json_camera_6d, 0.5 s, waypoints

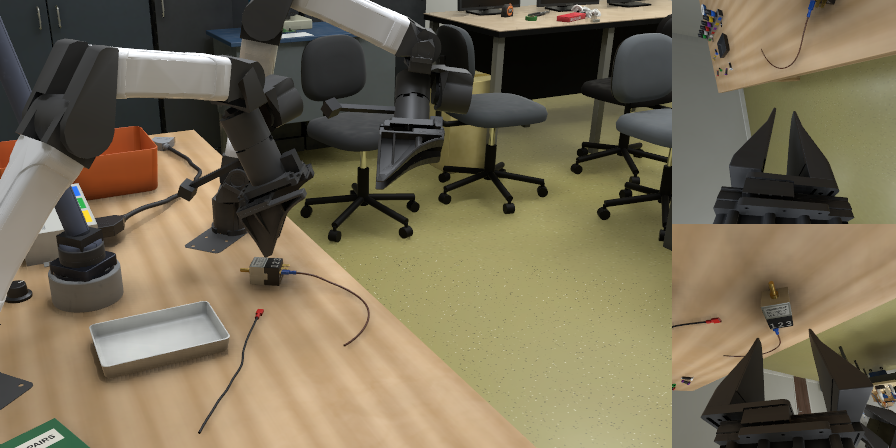R -99 25 1147, 40 86 31, 10 -38 92, 62. L 69 -70 1189, -8 90 -43, 1 43 90, 22. Camera 1332, 0 -92 -39
{"right": {"position": [-0.099, 0.025, 1.147], "rotation": [-0.910, 0.340, 0.235, 0.097, -0.378, 0.921], "gripper": 0.062}, "left": {"position": [0.069, -0.070, 1.189], "rotation": [-0.997, -0.065, 0.047, 0.014, 0.434, 0.901], "gripper": 0.022}}

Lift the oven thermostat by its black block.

{"right": {"position": [-0.096, 0.066, 1.158], "rotation": [-0.910, 0.325, 0.256, 0.122, -0.382, 0.916], "gripper": 0.062}, "left": {"position": [0.069, -0.069, 1.189], "rotation": [-0.997, -0.065, 0.047, 0.014, 0.434, 0.901], "gripper": 0.022}}
